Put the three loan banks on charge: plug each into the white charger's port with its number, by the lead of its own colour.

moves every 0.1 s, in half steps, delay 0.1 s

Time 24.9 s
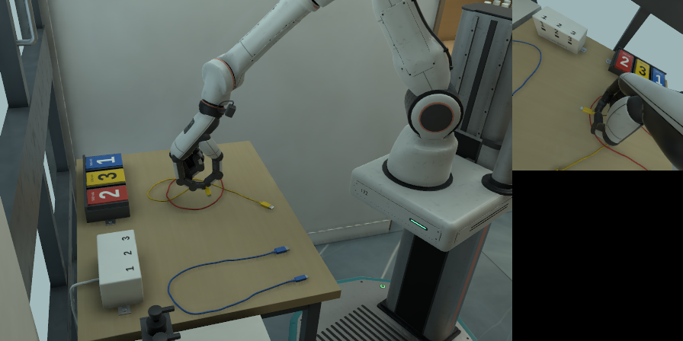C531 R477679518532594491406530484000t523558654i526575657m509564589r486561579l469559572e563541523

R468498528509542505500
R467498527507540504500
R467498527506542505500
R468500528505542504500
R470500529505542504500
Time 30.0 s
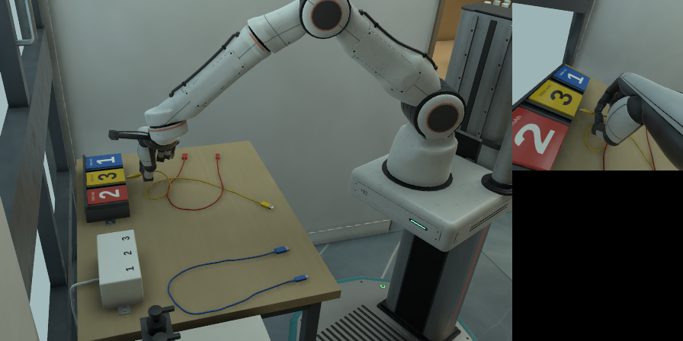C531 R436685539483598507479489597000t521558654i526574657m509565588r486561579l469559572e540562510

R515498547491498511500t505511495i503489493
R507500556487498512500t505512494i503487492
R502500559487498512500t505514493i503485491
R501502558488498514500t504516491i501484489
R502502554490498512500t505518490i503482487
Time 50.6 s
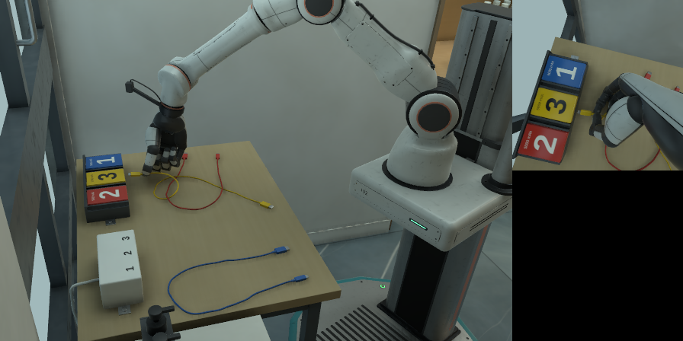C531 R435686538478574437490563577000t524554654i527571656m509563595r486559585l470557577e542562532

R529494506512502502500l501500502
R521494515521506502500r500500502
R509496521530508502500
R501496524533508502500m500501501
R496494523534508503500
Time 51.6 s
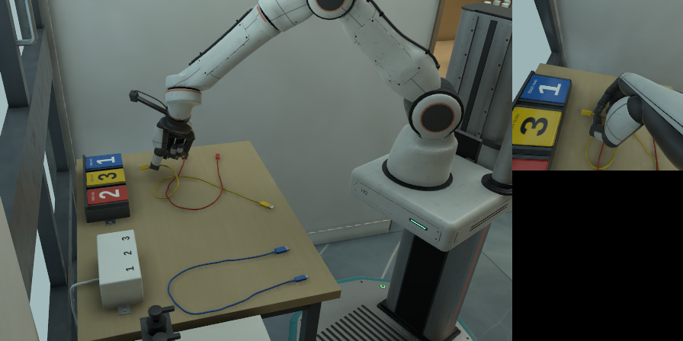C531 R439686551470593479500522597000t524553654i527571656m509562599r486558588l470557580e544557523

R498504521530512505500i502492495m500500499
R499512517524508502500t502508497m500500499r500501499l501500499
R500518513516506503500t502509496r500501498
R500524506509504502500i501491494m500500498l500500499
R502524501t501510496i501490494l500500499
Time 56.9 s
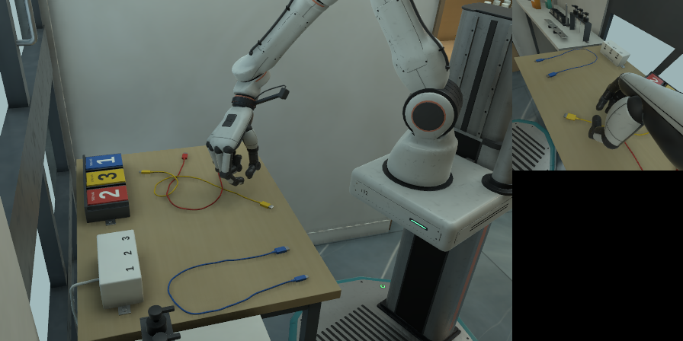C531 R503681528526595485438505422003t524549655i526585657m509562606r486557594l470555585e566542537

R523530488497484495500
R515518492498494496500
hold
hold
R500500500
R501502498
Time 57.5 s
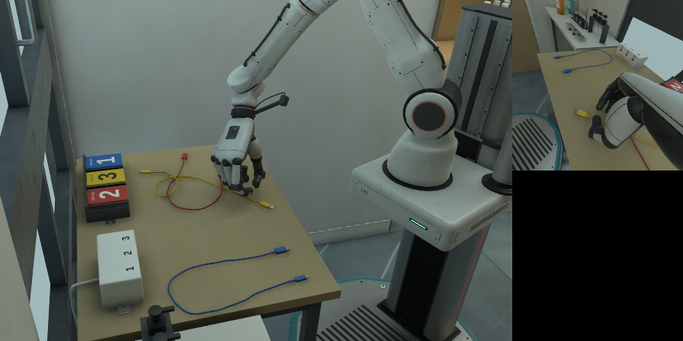C531 R508686526531594486447505415003t524549655i526585657m509562606r486557594l470555585e560546538

R510514495
R518528491
R518532491
R511526493
R505522497
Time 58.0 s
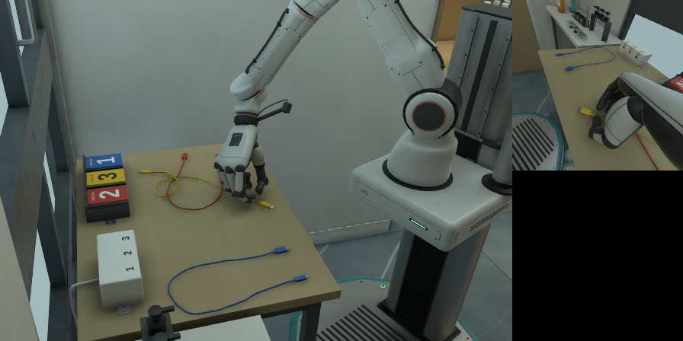C531 R510692525531594486447505415003t524549655i526585657m509562606r486557594l470555585e558548539

R504520498
hold
R502504501
hold
Ri499500501
Rt500503500i499498501
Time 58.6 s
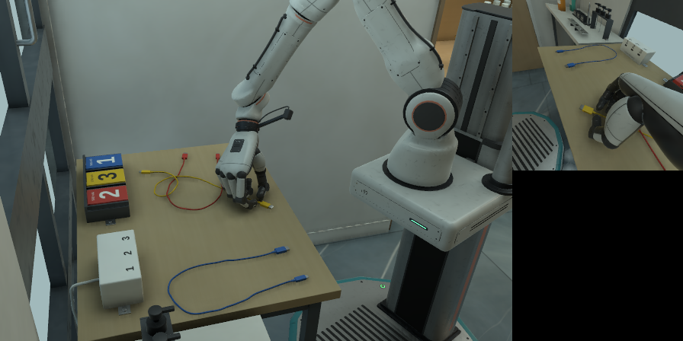C531 R511695524531594486447504415003t524549655i526585656m509562606r486557594l470555585e557550540

Rt500505500i500496501
hold
Rt500504500i500496500
Rt500503500i500495500
hold
Rt500503501i501496501
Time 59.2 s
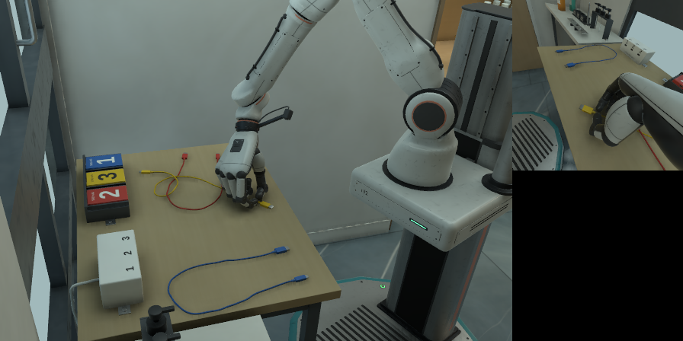C531 R511695524531594486447505415000t524555654i526579656m509562605r486557594l470555585e557550540

Ri501496501
Rt500503500i501496500
Rt499504500i500495499
Rt499500500i499499500
Rt501507496i501493496m500500498r500500498l500501498
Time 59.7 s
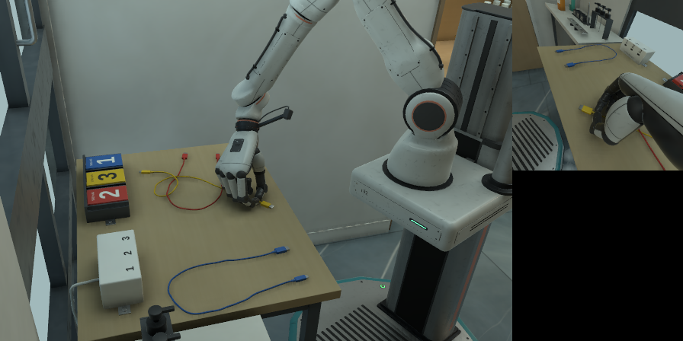C531 R511695524531594486447505415000t525557655i527575657m509562605r486557594l470555585e557550540

Rt502514492i503486491m500499495r500500496l501501496
Rt503519489i504482488r500500496
Rm500500495r500500496l501501496
Rm500500495r500500496l501501496
Rr500500496
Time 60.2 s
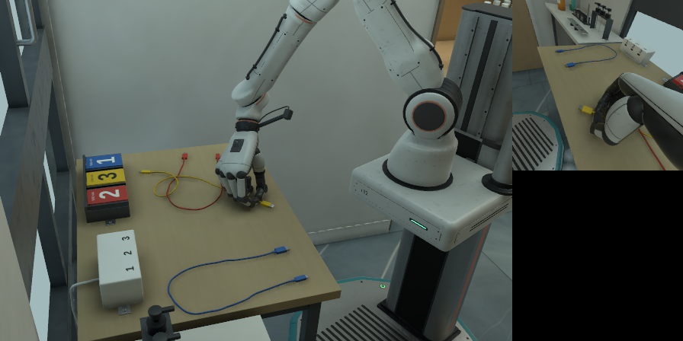C531 R511695524531594486447505415000t525558654i526575657m509561600r486557589l470556580e557550540

Rm500500496r499501496l500501497
Rm500500496r499501496l500501497
R501500498500500500500
R500484494499502502500m500501496r500501497l500501497
R495464490500504503500
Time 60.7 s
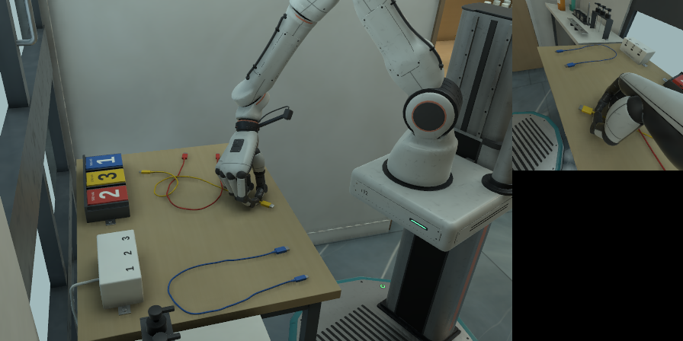C531 R511695524531594486447505415000t524558654i526575657m509561593r486558583l470558575e557550540

R486444480503518503500t502515492i503485491m500501497r500501497l500501498
R479440466506536502500t501510495i502489494m500501497r500502497l500501498
R472452458507548501500t501509495i502490494m500502498
R471470454508554499500t501511494i502489493r499502499
R468486452507556498500t502513493i503487492r499502500
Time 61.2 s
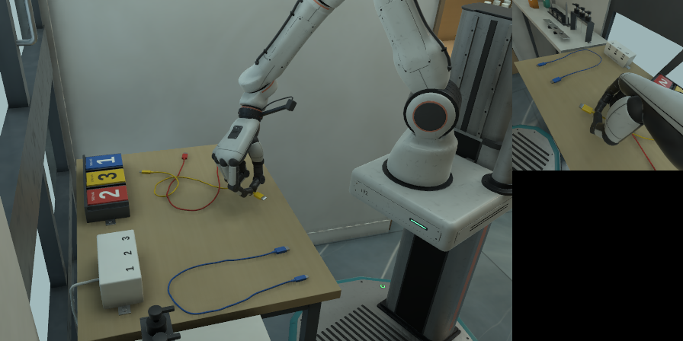C531 R506683517525595482428506431000t524558655i526575657m509564588r486560579l469560572e568540532

R465492449507558498500t502515492i503485491l500500501
R465496449508558499500t502517490i502483489
R463498448508558499500t501519489i501482488
R466498447507556501500
R464496446507556501500m500500501
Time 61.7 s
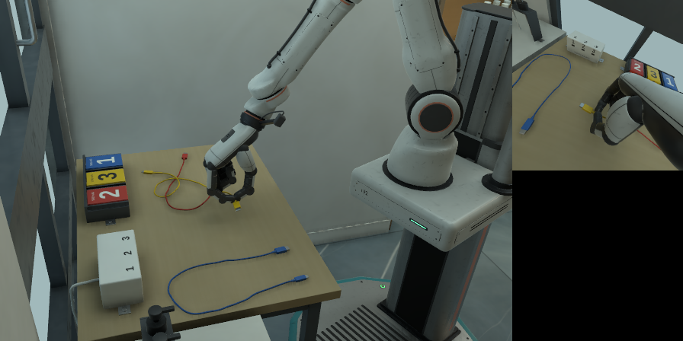C531 R496681504518596477403513478000t524558655i527574657m509564588r485561579l468560572e576534520

R464496446507558501500i503482488
R462496446506558502500
R462496446506558502500
R462494446507558501500
R462494446507558501500
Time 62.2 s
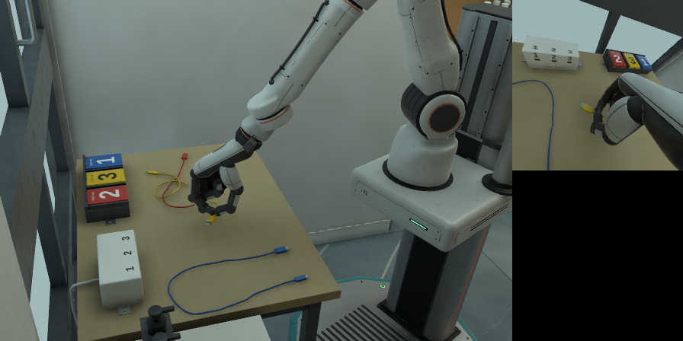C531 R485681490505597476406513532000t524558655i527574657m509564589r485561579l468560572e577534510

R463498445506556502500
R462502446506556502500
R459504449504556501500
R458506454504556501500
R457510458503554503500
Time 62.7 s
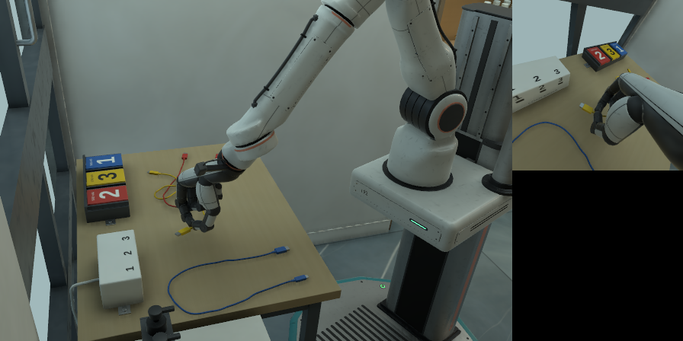C531 R474681476492598481437510577000t524558655i527574657m509564589r485561579l468560572e568541495

R454514464502548504500
R451518471502538504500
R454516480500520503500
R463514487499506504500
R480506496
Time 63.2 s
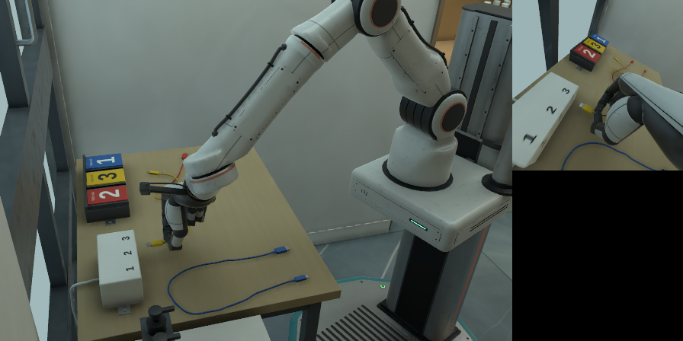C531 R461685467484598488472507596000t524558655i527574657m509564589r485561579l468560572e554554484

hold
Rt503517490i503483490
Rt503513493i503487493m500500499r500501499l501500499
Rt501509495i501491495m500500498
Rt500509495m500500499r500500499
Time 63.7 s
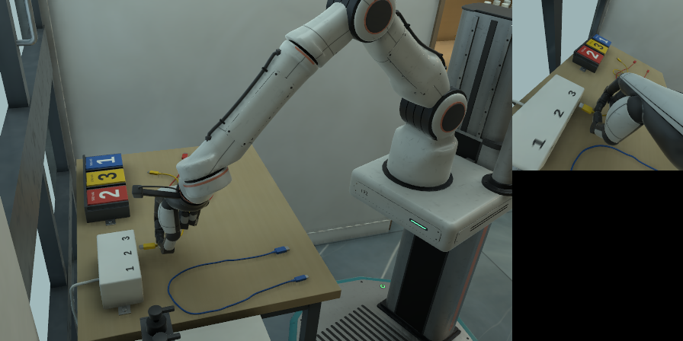C531 R458686466482598488471507596000t526558655i529574657m509564589r485562579l468560572e553556483

Rt499507497i498494497m500500501r500499501l501499501
R500498503t502507496i502493496m500499503r500499502l501499502
Rt502508496
Rt502509495i502492495
Rt501510495i501491495
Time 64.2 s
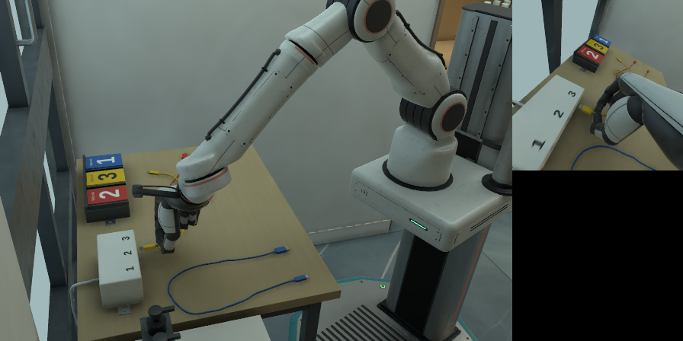C531 R458686466482598488471507596000t524557655i527574657m510564590r486561580l469559573e553556483

Rm500500499r500500499
Rl500500499
R503498500507502501500
R503498500517504504500
R503500497523504507500t502511494i502490494
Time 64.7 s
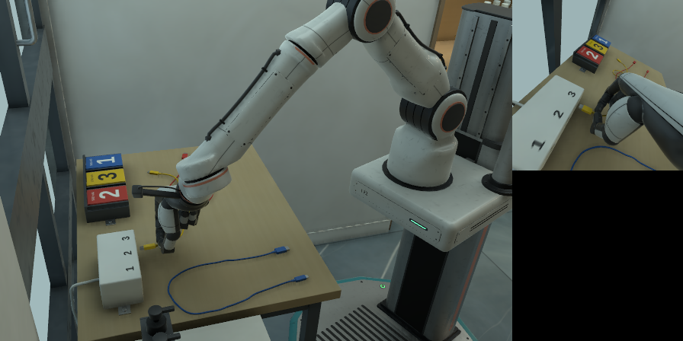C531 R458686467482598490472505596000t524557655i527574657m510563590r486561580l469559572e553556482

R504500498526504506500t502513493i502488493
R501498498522504505500i503487492
R498498499513504506500t503514492
R497498500507502504500t503515492l501500501
Rt503514492l501500500
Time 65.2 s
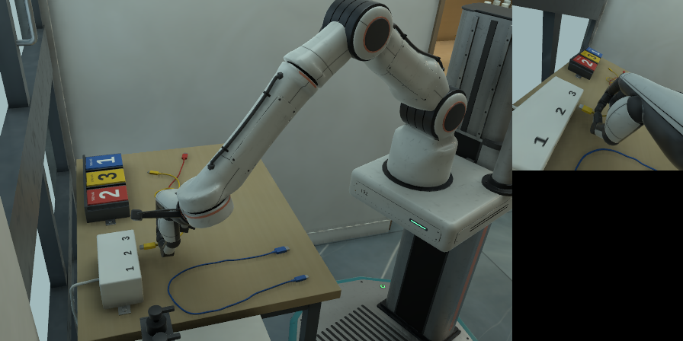C531 R458685467477597509476486596000t524557655i526574657m510563590r486561580l468559572e551563475

Rt502510495i502491495m500501499r499501499
hold
hold
R499498502499496502500
R497498500499492504500
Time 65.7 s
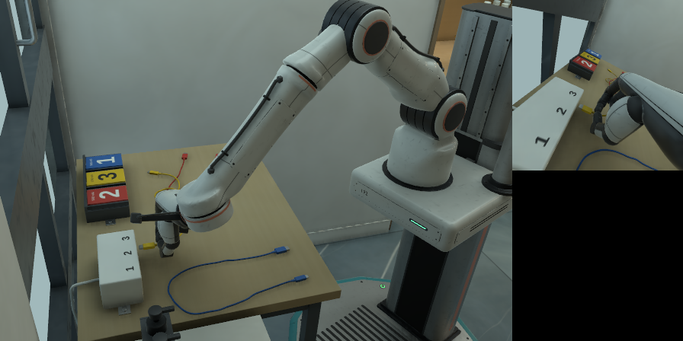C531 R458686467477597510476484596000t524557655i527574657m510564589r485561579l469559572e551563475

R494498500
R493498499499496502500
R488498498
R487498497
Rt502512493i502489493
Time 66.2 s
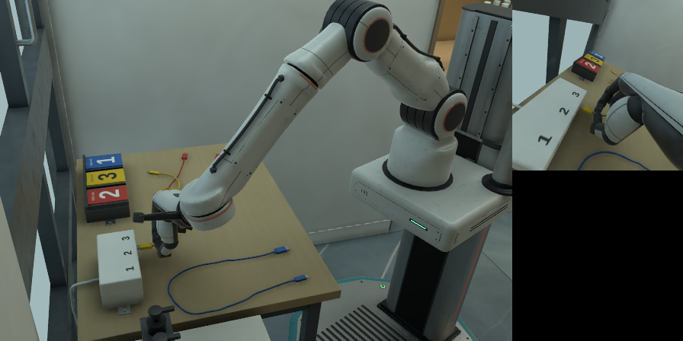C531 R456686467475596508472485595000t524557655i527574657m510564589r485561579l469559572e551563475

R493496499t502514492i502487492
Rt503516491i503485491
Rt503518490i503484490
Rt504520488i504482488
R491494498i504481488
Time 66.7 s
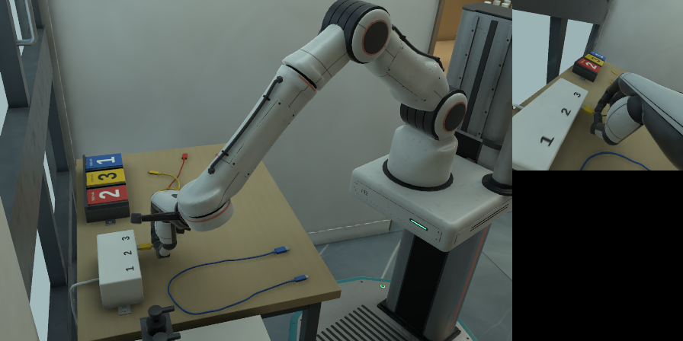C531 R455686466475596508472485595000t523557655i526574657m510564589r485561579l469559572e550563475

R485494496
R483494496
Rt504521488
hold
R491496498
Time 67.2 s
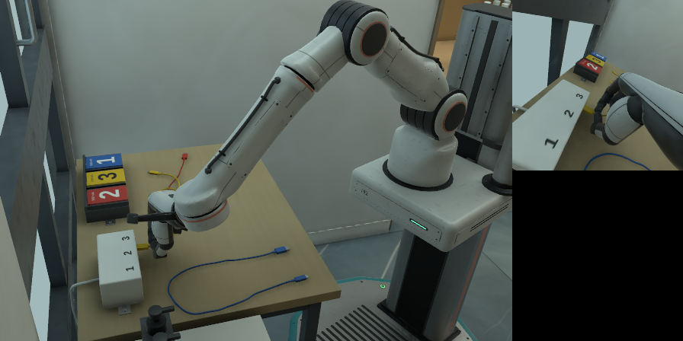C531 R454686466475596508472485595000t523557656i527574657m510564589r485561579l469559572e550564475

hold
hold
R496496499t504519488i504482488m500499501r500500501
R500496500t503510493i502491493m500497504r500499502l501498503
Rt502497498i500504498m499498511r500497509l501498507
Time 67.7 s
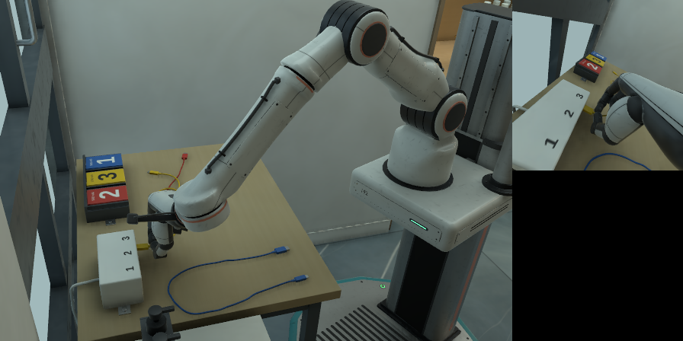C531 R454686466475596508472485595000t523558656i526574657m510564589r485561580l469559572e550564475

R500494500t501492499i499510499l501497510
R505478504500502500500t501490501i499511501m500500507r500499505l501498508
R514462512t500493501i499507501m500500503r500500503l501499505
R517448535502506501500t500498500m500500503r500500503
R514450564502510501500m500500503r500500503
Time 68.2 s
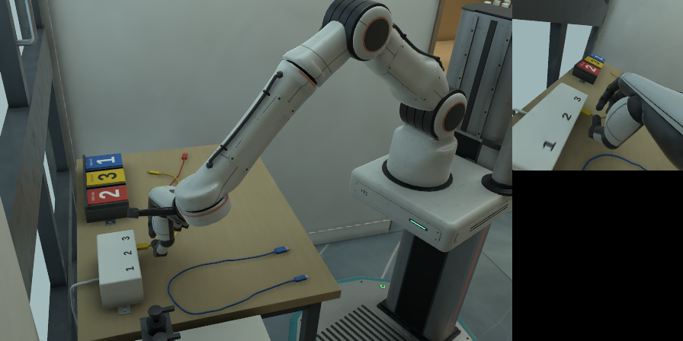C531 R455682467475596508472485595003t525548655i526585657m509561601r486558589l470555583e552561476

R502470596497516500500i500499500m500500503r500500503
R496490620494520500500m500500503r500499502
R492502630493520502500r500499502
R491500631493520505500
R489500630492520506500
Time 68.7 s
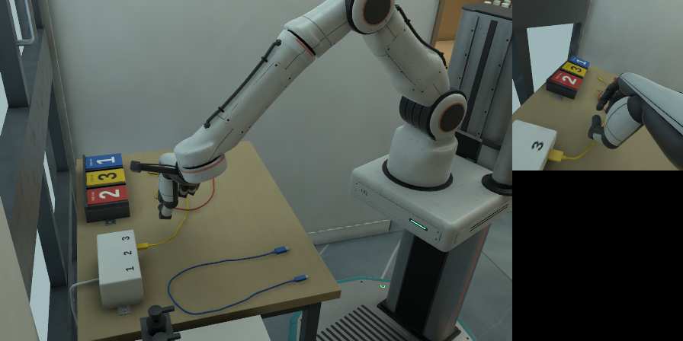C531 R455675493474596508486488598003t525549655i526585657m509561605r486557593l470555584e553553489

R491500631494520508500
R492504630494520508500
R489504630492520509500
R489510624492518509500
R494518613494516508500
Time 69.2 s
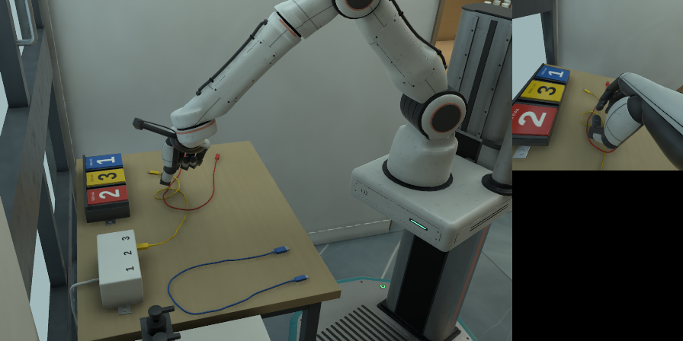C531 R451676528469595505505496600003t525549655i526585657m509561605r486557594l470555584e551551505

R495528593495514506500
R496534570496510505500
R498536548499506502500
R498528530
R500516513
